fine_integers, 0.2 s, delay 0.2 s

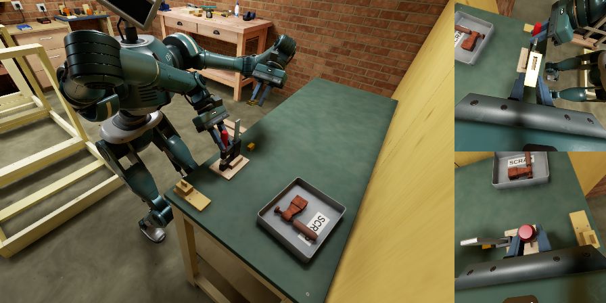R 438 -50 130, 62 -9 -77, -14 -99 1, 24. L 458 129 214, -9 -66 -74, -99 13 0, 22. Base. Camera 704 -517 568, -36 66 -66, 86 51 4
43778,-4986,12991,29023,-2017,10326,2359,45764,12895,21383,16580,-18922,6359,2200,0,0,0

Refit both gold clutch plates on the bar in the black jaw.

43722,-5076,12892,29027,-2019,10333,4956,45743,12892,21427,16571,-18916,6373,19,1,3,0
